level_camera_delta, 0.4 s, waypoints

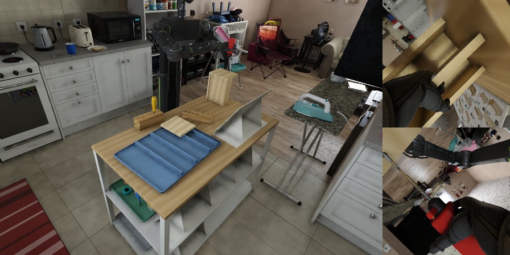R 364 437 1694, 98 4 -20, 19 9 98, 31, tips 12 -2 106, 22 45 100, 4 38 100, -12 40 99, -24 48 90. L 356 733 1643, 40 7 -91, 91 -13 39, 0, tips 6 -34 101, 17 -36 54, 4 -34 54, -8 -29 49, -20 -72 92. Base. Camera 1646, 4 57 82, 100 -7 0

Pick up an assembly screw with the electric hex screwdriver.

R501501500501501499485t498525502i495487493m501493495r504492494l504492497 L500502500499500499501t501495499i499501498m500501500r500497496l500500500 B500500500
